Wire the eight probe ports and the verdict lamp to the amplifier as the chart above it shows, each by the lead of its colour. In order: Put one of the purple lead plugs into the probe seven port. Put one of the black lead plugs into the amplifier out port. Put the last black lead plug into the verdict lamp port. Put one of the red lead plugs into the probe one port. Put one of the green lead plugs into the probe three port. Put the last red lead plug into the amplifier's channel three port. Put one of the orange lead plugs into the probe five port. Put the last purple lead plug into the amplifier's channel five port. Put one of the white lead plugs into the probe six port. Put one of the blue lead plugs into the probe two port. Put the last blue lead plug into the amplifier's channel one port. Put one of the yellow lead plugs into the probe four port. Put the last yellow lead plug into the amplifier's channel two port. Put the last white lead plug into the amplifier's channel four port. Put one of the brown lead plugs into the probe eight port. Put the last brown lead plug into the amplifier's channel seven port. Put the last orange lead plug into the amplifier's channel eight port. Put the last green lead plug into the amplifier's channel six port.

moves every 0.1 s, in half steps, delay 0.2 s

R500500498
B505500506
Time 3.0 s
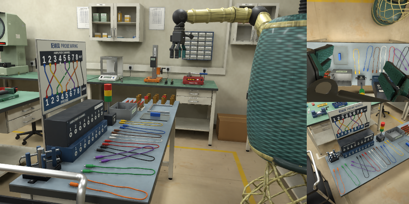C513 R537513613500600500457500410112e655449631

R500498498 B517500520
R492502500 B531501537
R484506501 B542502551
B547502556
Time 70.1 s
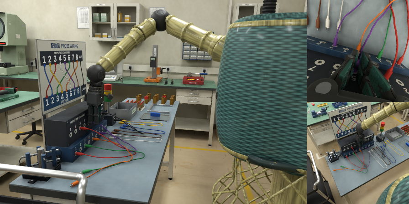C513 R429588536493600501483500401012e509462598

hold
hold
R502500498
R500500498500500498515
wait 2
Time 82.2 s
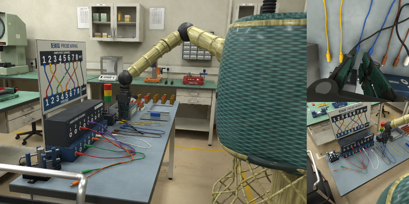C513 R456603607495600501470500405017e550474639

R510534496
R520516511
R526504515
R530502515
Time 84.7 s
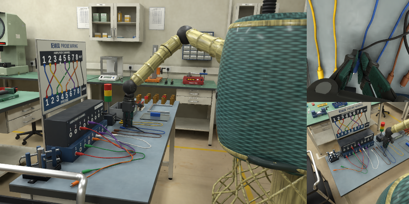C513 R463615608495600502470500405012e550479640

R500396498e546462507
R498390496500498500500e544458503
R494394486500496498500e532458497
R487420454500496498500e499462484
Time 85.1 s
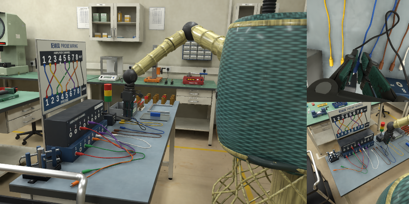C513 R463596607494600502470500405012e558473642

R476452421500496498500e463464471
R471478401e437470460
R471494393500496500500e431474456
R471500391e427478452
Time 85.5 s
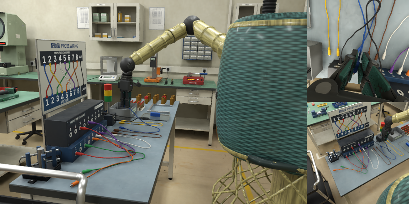C513 R460581595495600502473500404012e558464639

R471498393498496500500e428482450
R471498393498496500500e430486448
R471500393e430488444
R473500393500496500500e430488440
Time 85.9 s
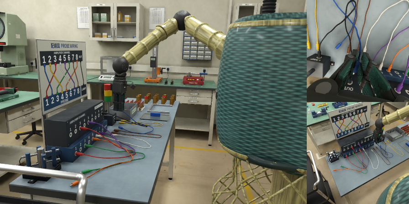C513 R453581572495600502476501403012e542459627

R473500393e432492438
R471500393498496502500e436494436
R471500393e438496434
R471498395498496500500e438498430
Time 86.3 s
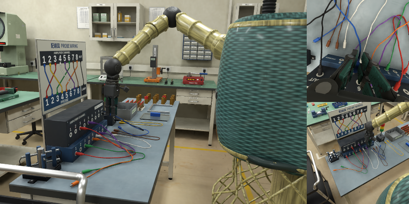C513 R447581548496600502478501402012e526456613

R471498393e440500428
R471500393500498500500e442504426
R471502393500496502500e446506426
R473508397498496502500e448510426
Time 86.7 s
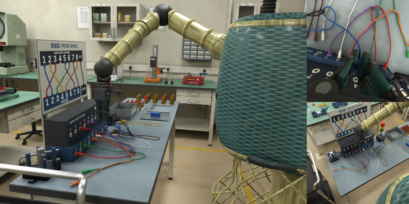C513 R440581524496600501480501402012e512455597

R477518409e452516430
R482546441e460530451
R491576478e465544471
R496588498498498500500e471550483
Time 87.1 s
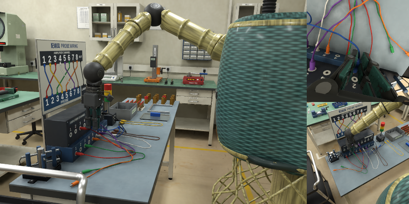C513 R434584503495600501482500402012e500458581

R498586502e474548487
R500568500500500502500e478540487
R500546500e486526492
R500528500
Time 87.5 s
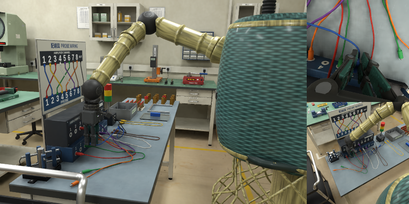C513 R433603502496600501483500401012e493468575

R502516500
R500506500
hold
hold
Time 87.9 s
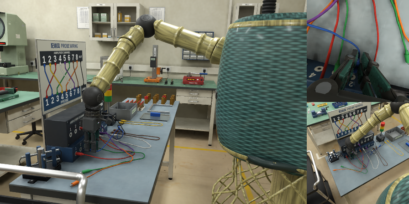C513 R433608502495600501483500401012e490473574

hold
hold
R500500502
hold
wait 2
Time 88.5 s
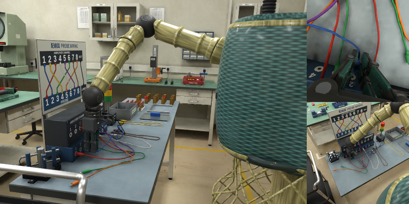C513 R433608502495600501483500401012e490473574

R492502502500500496500
R486504502498498494500
R484504501
R484502501500500498500
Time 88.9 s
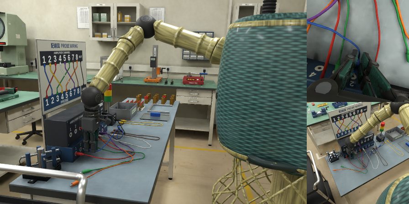C513 R432609503497600501483500401012e490474574

R488498502
R486496502
R484498502
R484498503
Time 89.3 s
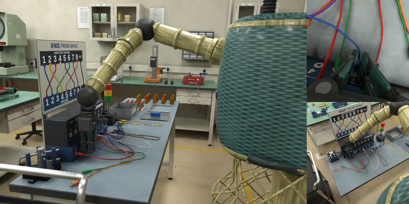C513 R429609503499600500484500401012e489476574

R484498501
R484498501
R494498500e502500504
R500498500
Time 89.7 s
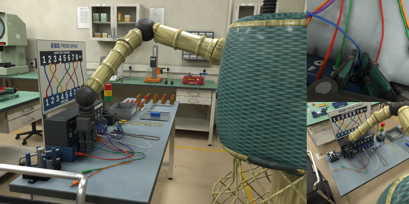C513 R428609503500600500483500401012e489477574

R502498500
R504498498
hold
hold
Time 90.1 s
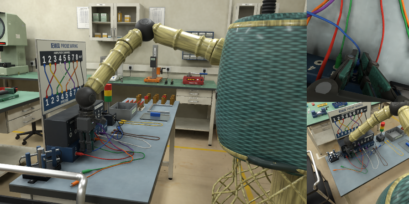C513 R428609503499600500484500401012e489477574

hold
R500496500500500500515
hold
hold
hold
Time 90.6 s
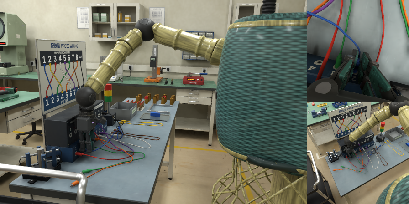C513 R428609503499600500484500401018e489477574

R500498500
R502476498
R506450498
R508424498e521456517
R508408500e527450521
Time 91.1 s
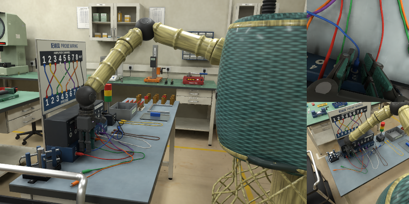C513 R428607503499600500484500401027e490475574

R508408508500502500500e533446523
R511418520500506500500e537450527
R514444552500520500500e541460541
R519476583500532500500e542472553
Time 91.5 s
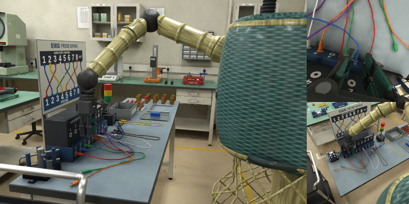C513 R430588504498600500483500401027e496464578

R523496599500536500500e544480559
R523500603502538500500e546484557
R523498601502538500500e548484556
R523498601500538500500e548486554
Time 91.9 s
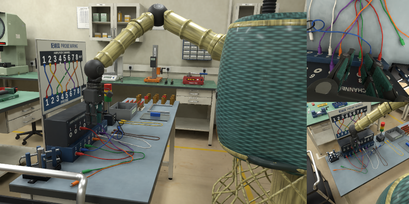C513 R434581520497600500463499407027e506457590

R523500603502538500500e548486552
R523500605502538500500e548490550
R523498603502538500500e551490548
R523498601502538500500e551492544
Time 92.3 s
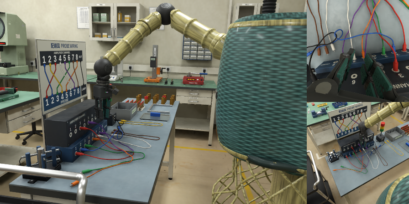C513 R439581543497600502437500422027e517454602

R523498603502538500500e551494542
R523500603502538500500e551496542
R521500603502538500500e549498540
R521502601502536500500e545500535
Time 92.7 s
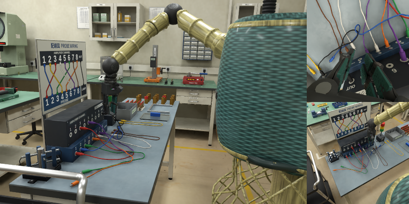C513 R445581566497600503417499444027e529452613

R521508593502536500500e537504529
R520524579502532498500e523510523
R512558550502520498500e494526512
R503586522502506500500e468540501
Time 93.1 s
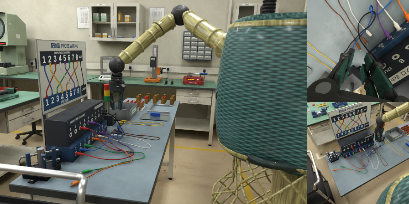C513 R450582588498600504405499469027e539452622

R500584504e464538497
R502560498e472528495
R502528498e486512496
Re496502498
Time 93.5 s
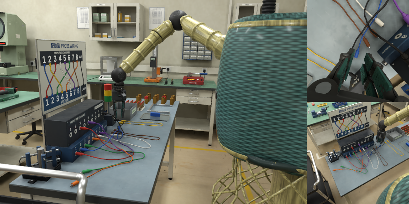C513 R451598595499600505402500478027e535460623

hold
hold
R500500498
hold
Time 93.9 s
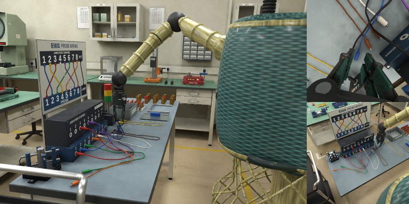C513 R451601595499600505402500478027e533462623

hold
R500498496
hold
hold
hold
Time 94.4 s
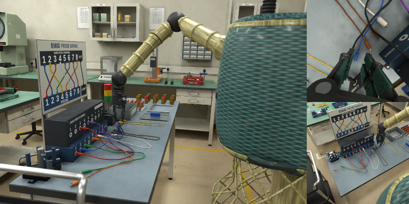C513 R451601595499600505403500478027e533461623

R492514506500500500490
R486530512
R488540508500502500500e480528499
R496540502e482526499
R508530494e488516498
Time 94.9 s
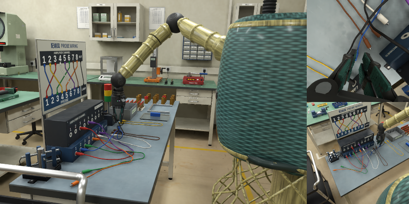C513 R450604596499600505403500478017e531464622

R514518488
R512512486
R510512490
R504516494
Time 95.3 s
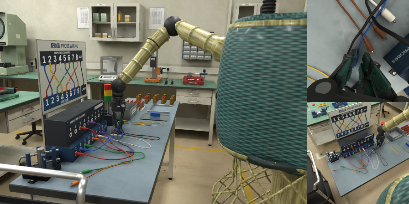C513 R450612596499600505402500479017e528468622

R502518498
R500512500
hold
hold
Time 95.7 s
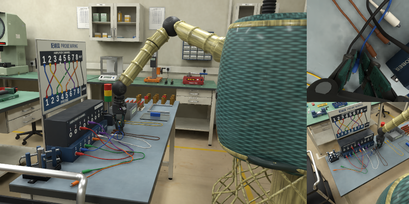C513 R452615594499600505402500479017e526469621

hold
hold
R502500500500500500483
hold
R500500498
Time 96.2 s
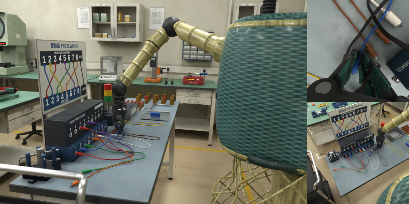C513 R452615594499600505402500479017e526469621

hold
hold
R500500500
hold
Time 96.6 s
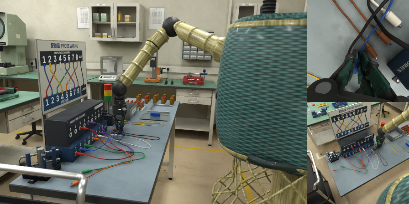C513 R452616594499600505402500479012e526469621

hold
hold
hold
hold
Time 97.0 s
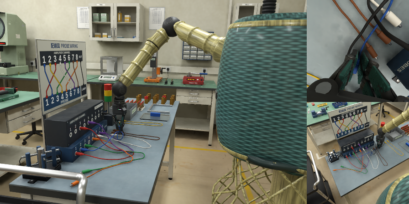C513 R452616594499600505402500479011e526469621

R500500500
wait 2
R500476500e512492506
R500450500e526474509
R502428498e532462507
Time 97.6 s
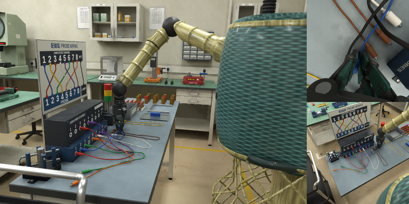C513 R452615594499600505402500479011e526469621

R506418496e538456505
R514414492e544454507
R526418489500498498500e550452510
R540426485500494498500e554454510
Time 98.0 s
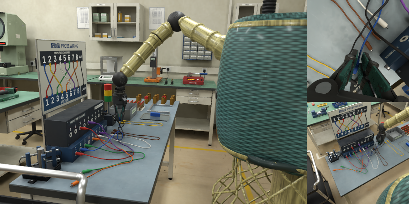C513 R453599594498600505402499479011e534461623

R555434480500490498500e560458512
R563442476500490498500e562462512
R567448476500490498500e562464510
R569452474500490498500e564468512
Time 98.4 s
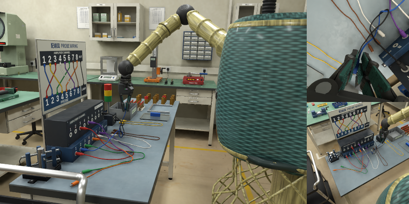C513 R463583590498600505404500473011e546451625

R571452474500490498500e564470512
R571452474500490498500e566472510
R571452472500490498500e568476510
R571454472500490498500e568480510
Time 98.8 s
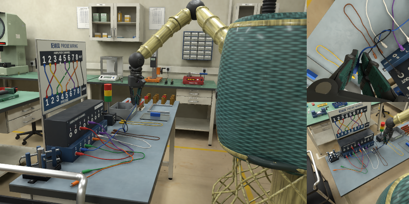C513 R478572585498600505406499466011e561443628

R567454474500490498500e568482508
R557460480500492498500e558486506
R545470483500494498500e546492505
R524484491
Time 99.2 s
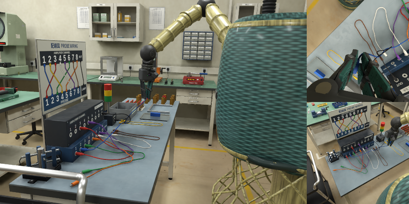C513 R493563580497600505409499459011e576438630

hold
R500498498
hold
R502500498
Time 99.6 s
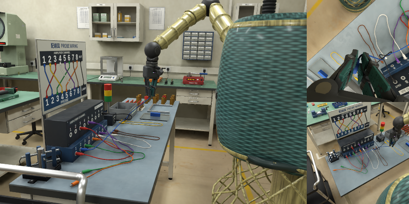C513 R497560578498600505410500457011e583437631

R512516498
R522536501
R530550501e494518512
R534556499e492524516
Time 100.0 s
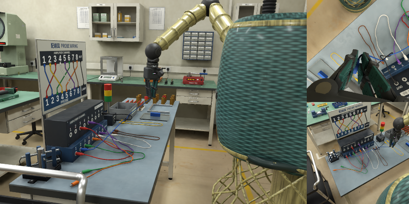C513 R499562578498600505409500458011e582437631

R536558499e490522512
R534556499e488520510
R534556499e486522512
R536558497e486526514
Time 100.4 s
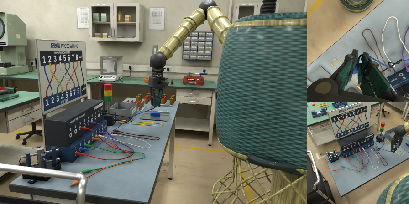C513 R506575578498600505410500457011e580442633

R536558499
R534556499
R530550499
R522540499
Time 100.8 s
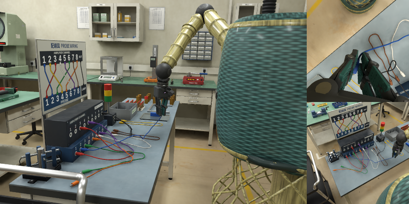C513 R514589578498600505410500457011e577447636

R514522498
R506506498498500498500
Re506506504
R500498500500500500500
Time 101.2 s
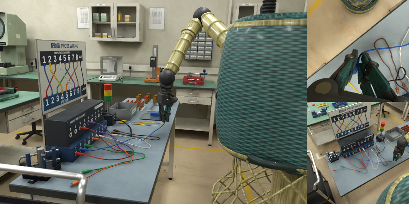C513 R518596578498600505410500457011e574452638

hold
hold
hold
R489492478500492500500
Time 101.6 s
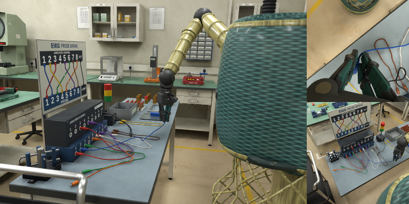C513 R518596578498600504410500457011e575453638

R475486457500486500500
R462478437500478500500
R453472418500472500500e419474453
R451470412500470500500e416474447
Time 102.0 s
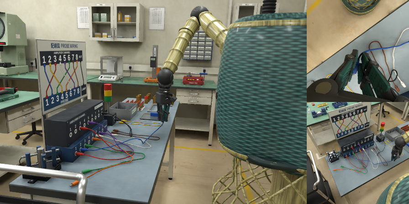C513 R514594572498600505413501451011e569450635

R449472412498470502500e422474444
R447470412498470502500e428476442
R449470412498470500500e434480440
R447472410498468500500e436484440
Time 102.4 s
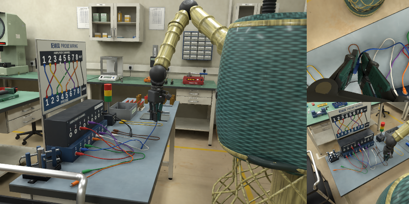C513 R503587553497600505426501433011e550444623

R445474414498468502500e440488444
R441478416498468502500e440494444
R437484418498468500500e440502444
R433488418498472500500e440510446
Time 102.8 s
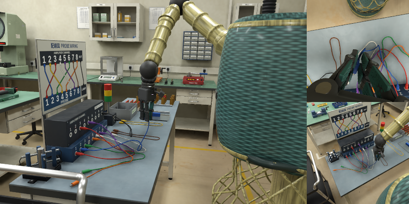C513 R491581534496600504445501417011e535440609

R428492420498478502500e440514446
R426500426498482502500e440518446
R422504428498484500500e440524446
R418510431498484500500e442532448
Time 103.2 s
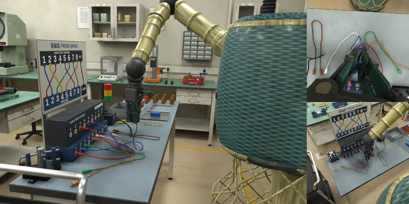C513 R476579516496600503462501408011e521441596

R418516435498486502500e444536450
R418518439498486502500e446540450
R416518441500484502500e448544450
R411518451500486502500e453546457
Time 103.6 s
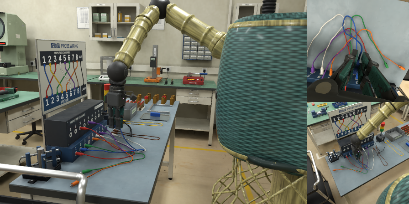C513 R458582501497600501473500404011e507448583

R409518465500490502500e459546465
R411516481498494502500e467544475
R416516497e474540485
R434510506e482530489
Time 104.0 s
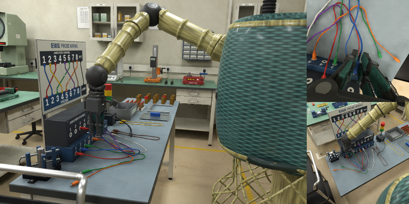C513 R439586491497600501483500402011e496459573

R454506509e488520494
R472504507502500502500e494512498
R484502505
hold
